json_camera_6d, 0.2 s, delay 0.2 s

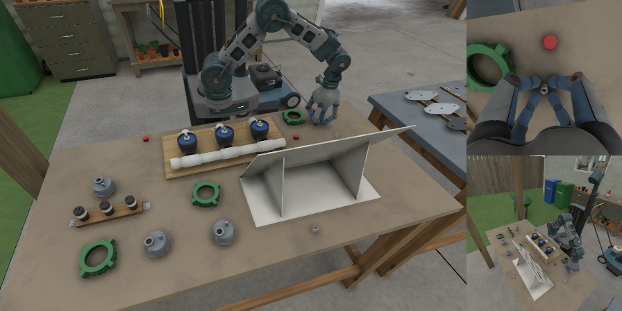R 368 -155 1017, 1 69 72, 80 43 -42, 28, tips 0 -24 158, 24 0 157, 0 23 158, -24 0 158. Base. Camera 647, -1 -70 -72
{"arm": {"position": [0.368, -0.155, 1.017], "rotation": [0.601, -0.578, 0.552, 0.799, 0.429, -0.421], "gripper": 0.028, "thumb": [0.000, -0.024, 0.158], "index": [0.024, 0.000, 0.157], "middle": [0.000, 0.023, 0.158], "ring": [-0.024, 0.000, 0.158]}, "base": [0.000, 0.000, 0.000]}

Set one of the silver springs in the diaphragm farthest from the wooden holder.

{"arm": {"position": [0.368, -0.155, 1.018], "rotation": [0.601, -0.578, 0.552, 0.799, 0.428, -0.421], "gripper": 0.018, "thumb": [0.000, -0.019, 0.157], "index": [0.019, 0.000, 0.157], "middle": [0.000, 0.017, 0.158], "ring": [-0.019, 0.000, 0.158]}, "base": [0.000, 0.000, 0.000]}
